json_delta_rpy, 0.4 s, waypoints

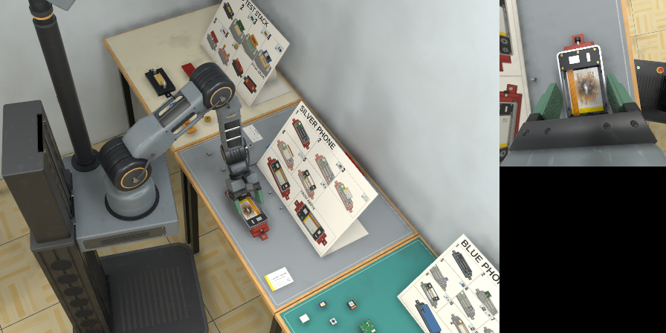R 423 4 55, 16 -59 -79, -96 -28 1, 73. Base. Camera 105 -932 1560, 19 58 -80, 97 -24 6

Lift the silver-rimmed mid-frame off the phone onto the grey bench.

{"arm": {"position": {"x": 8.8, "y": 134.9, "z": 44.5}, "rotation": {"roll": -0.1, "pitch": -0.2, "yaw": 18.9}, "grip": 0.64}}
